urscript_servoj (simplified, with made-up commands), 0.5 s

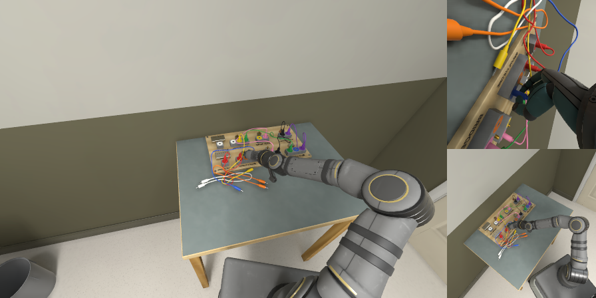R joints 42 54 58 109 -7 -12 -113, 604 117 46, 80 -13 -58, 14 99 -3, 0, tips 14 30 89, 15 48 92, 6 38 52. Torso joints 539. Base. Camera 20 171 653, 69 10 -71, 15 -99 0
servoj([0.7387, 0.9358, 1.0055, 1.9019, -0.1280, -0.2097, -1.9773])
rq_move(254)
set_thumb([0.014, 0.030, 0.089])
set_index([0.015, 0.048, 0.092])
set_middle([0.006, 0.038, 0.052])
set_torso([0.539])
set_base([0.000, 0.000, 0.0000])

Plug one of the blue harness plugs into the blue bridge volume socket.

servoj([0.7646, 0.8729, 1.0266, 1.9595, -0.1095, -0.2074, -1.9613])
rq_move(246)
set_thumb([0.014, 0.028, 0.090])
set_index([0.015, 0.049, 0.092])
